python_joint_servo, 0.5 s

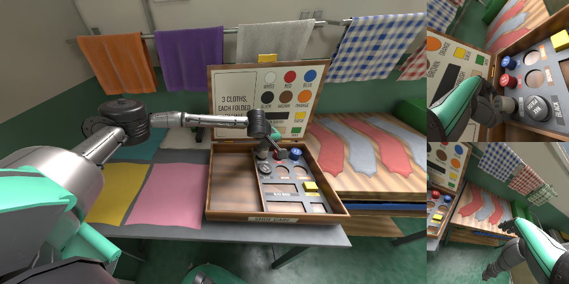R joints 50 113 -18 122 105 -68 24, 404 -377 339, 0 0 -100, 100 0 0, 96, tips 15 -12 123, 21 106 124, 4 106 125, -13 107 122, -28 104 102. L joints 88 34 -93 97 46 -57 36, 585 51 68, 18 20 -96, -81 58 -3, 21, tips 15 -21 124, 15 -70 125, 7 -45 63, -10 -42 56, -22 -42 51. Torso joints 234. Base. Head 26 35. Camera 138 38 491, 65 36 -67, 43 -90 -6
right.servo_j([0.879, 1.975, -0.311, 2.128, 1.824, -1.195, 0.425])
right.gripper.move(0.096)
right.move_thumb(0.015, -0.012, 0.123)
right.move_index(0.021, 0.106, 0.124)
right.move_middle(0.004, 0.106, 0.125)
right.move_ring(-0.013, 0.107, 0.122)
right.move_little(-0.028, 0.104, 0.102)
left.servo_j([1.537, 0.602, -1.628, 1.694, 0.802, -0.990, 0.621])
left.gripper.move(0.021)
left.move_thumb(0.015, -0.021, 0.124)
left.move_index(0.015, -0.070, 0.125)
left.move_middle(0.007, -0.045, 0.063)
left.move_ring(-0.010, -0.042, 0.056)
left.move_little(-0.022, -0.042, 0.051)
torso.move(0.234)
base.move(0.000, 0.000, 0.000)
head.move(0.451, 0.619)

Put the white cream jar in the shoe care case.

left.servo_j([1.524, 0.603, -1.631, 1.692, 0.785, -0.981, 0.627])
left.gripper.move(0.006)
left.move_thumb(0.017, -0.042, 0.119)
left.move_index(0.018, -0.051, 0.119)
left.move_middle(0.007, -0.044, 0.063)
left.move_ring(-0.011, -0.042, 0.056)
